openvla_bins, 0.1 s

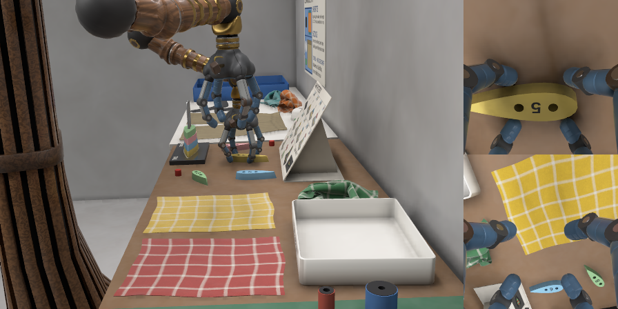R -1 -94 1385, 5 97 25, -47 -20 86, 85, tips 0 -52 179, 51 0 179, 0 52 179, -52 0 179. L 40 4 1944, 4 97 26, -88 16 -45, 81, tips 0 50 179, 51 0 179, 0 -50 179, -50 0 179. Base. Camera 522, -4 -97 -26

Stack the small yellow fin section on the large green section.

128 128 128 128 128 128 111 128 128 128 128 128 128 128 128 128 128 128 128 128 128 128 128 128 128 87 128 123 128 124 128 128 128 133 128 133 128 128 128 128 128
